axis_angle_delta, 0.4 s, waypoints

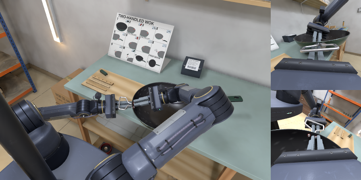R 458 -30 82, -44 83 -35, 73 55 40, 8. L 443 -4 68, 58 -81 2, -79 -57 -20, 7. Base. Camera -97 -351 746, 64 38 -67, 51 -86 0

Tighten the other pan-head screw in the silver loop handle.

right position: -0.4 0.4 -0.1; rotation: -0.08 0.88 0.47 0.4; gripper: 0.0
left position: 0.2 -0.3 0.2; rotation: 0.47 -0.82 0.34 10.9; gripper: 0.0
base: 0.0 0.0 0.0
